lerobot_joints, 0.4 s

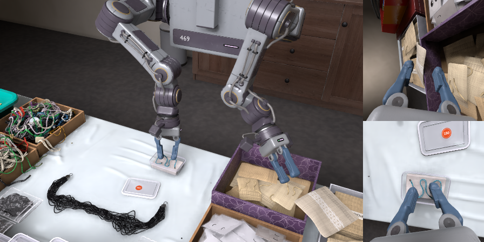R joints 100 -1 58 95 52 10 165, 383 3 49, 29 11 -95, 35 -94 0, 21. L joints 117 1 15 119 68 28 163, 400 346 124, 53 66 -53, -33 -42 -85, 36. Torso joints 412. Base. Camera 1078 405 714, -74 -38 -56, -45 89 -1
{"right_j1.pos": 99.9, "right_j2.pos": -0.5, "right_j3.pos": 57.7, "right_j4.pos": 95.5, "right_j5.pos": 52.3, "right_j6.pos": 10.4, "right_j7.pos": 164.9, "right_grip.pos": 29, "left_j1.pos": 116.9, "left_j2.pos": 1.2, "left_j3.pos": 14.6, "left_j4.pos": 119.3, "left_j5.pos": 67.6, "left_j6.pos": 27.8, "left_j7.pos": 162.8, "left_grip.pos": 50, "t1.pos": 412.4, "forward.pos": 0.0, "left.pos": 0.0, "turn_left.pos": 0.0}

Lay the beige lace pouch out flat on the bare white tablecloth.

{"right_j1.pos": 107.9, "right_j2.pos": 11.4, "right_j3.pos": 59.5, "right_j4.pos": 110.5, "right_j5.pos": 54.9, "right_j6.pos": 10.1, "right_j7.pos": 166.6, "right_grip.pos": 100, "left_j1.pos": 115.2, "left_j2.pos": 3.4, "left_j3.pos": 12.1, "left_j4.pos": 115.5, "left_j5.pos": 64.2, "left_j6.pos": 30.2, "left_j7.pos": 158.0, "left_grip.pos": 50, "t1.pos": 412.3, "forward.pos": -0.1, "left.pos": 0.0, "turn_left.pos": 0.0}
